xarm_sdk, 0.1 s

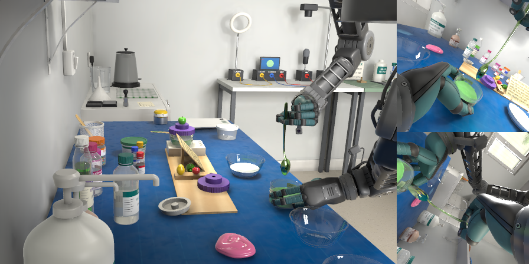R 238 -31 218, 92 39 -4, -38 92 7, 0, tips 18 40 106, 19 50 107, 7 45 63, -10 43 56. L 209 -31 25, 49 -74 -46, -84 -54 -2, 71, tips 15 -6 124, 24 -91 125, 6 -91 125, -10 -43 56. Base. Camera 584 889 433, -15 -96 -25, -99 14 3
right.set_servo_cartesian([238.2, -31.4, 217.7, 119.6, 85.2, 142.3])
right.set_gripper_position(0)
right.move_thumb(18.0, 39.5, 105.8)
right.move_index(19.4, 49.9, 107.0)
right.move_middle(6.5, 45.4, 62.9)
right.move_ring(-10.0, 43.2, 56.1)
left.set_servo_cartesian([208.7, -31.4, 25.0, -177.7, -62.8, -59.4])
left.set_gripper_position(624)
left.move_thumb(15.2, -5.9, 124.5)
left.move_index(24.0, -91.4, 125.4)
left.move_middle(6.5, -91.5, 125.1)
left.move_ring(-9.8, -43.2, 55.9)
base.move(0.0, 0.0, 0.0)

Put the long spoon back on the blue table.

right.set_servo_cartesian([238.1, -31.4, 217.7, 119.7, 85.2, 142.5])
right.move_thumb(21.6, 55.3, 96.4)
right.move_index(22.5, 36.8, 98.3)
right.move_ring(-9.9, 42.7, 56.2)
left.set_servo_cartesian([208.6, -31.5, 25.0, -177.5, -62.8, -59.5])
left.set_gripper_position(494)
left.move_thumb(17.0, -39.9, 119.4)
left.move_index(22.8, -73.6, 125.4)
left.move_middle(5.5, -75.8, 123.3)
left.move_ring(-9.8, -43.3, 55.9)
base.move(-0.1, 0.0, 0.0)
